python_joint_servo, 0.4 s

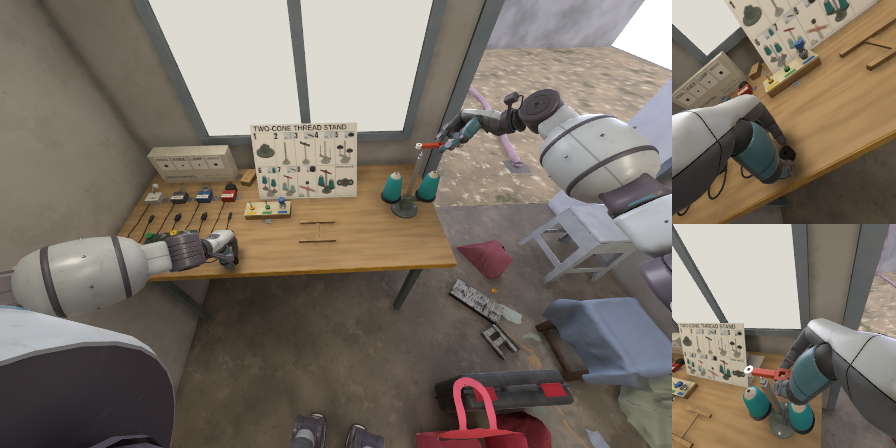R joints 72 39 -56 67 99 -55 11, 864 -185 306, -17 63 -76, 97 25 -1, 8, tips 22 38 153, 24 77 154, 9 55 79. L joints 5 75 -35 117 17 -49 76, 471 456 21, -1 0 -100, -97 -24 0, 19, tips 22 -30 153, 22 -85 155, 9 -54 93. Torso joints 558. Base. Camera 116 15 753, 61 13 -78, 20 -98 0
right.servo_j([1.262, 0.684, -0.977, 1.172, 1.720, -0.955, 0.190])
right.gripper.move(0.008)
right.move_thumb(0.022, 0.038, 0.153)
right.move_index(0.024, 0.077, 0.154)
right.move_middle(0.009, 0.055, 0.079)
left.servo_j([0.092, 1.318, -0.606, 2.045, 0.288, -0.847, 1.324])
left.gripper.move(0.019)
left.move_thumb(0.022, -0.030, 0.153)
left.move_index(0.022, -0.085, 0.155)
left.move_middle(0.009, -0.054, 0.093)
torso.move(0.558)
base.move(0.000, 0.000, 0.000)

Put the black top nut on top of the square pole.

right.gripper.move(0.000)
right.move_thumb(0.024, 0.050, 0.149)
right.move_index(0.025, 0.065, 0.151)
left.servo_j([0.093, 1.318, -0.606, 2.045, 0.291, -0.847, 1.323])
left.gripper.move(0.017)
left.move_thumb(0.022, -0.033, 0.153)
left.move_index(0.023, -0.084, 0.155)
left.move_middle(0.008, -0.055, 0.093)
